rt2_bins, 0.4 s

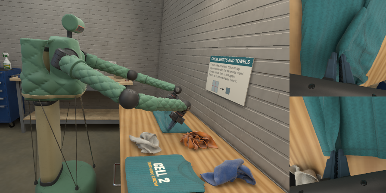R 856 -310 837, -49 0 -87, 87 -1 -49, 3. L 972 178 850, -44 0 -90, -90 1 44, 7. Base. Camera 443 -1503 1387, 16 96 -24, 99 -15 7

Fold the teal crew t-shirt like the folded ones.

0 114 129 141 128 118 128 255 97 131 164 129 121 127 237 128 128 128
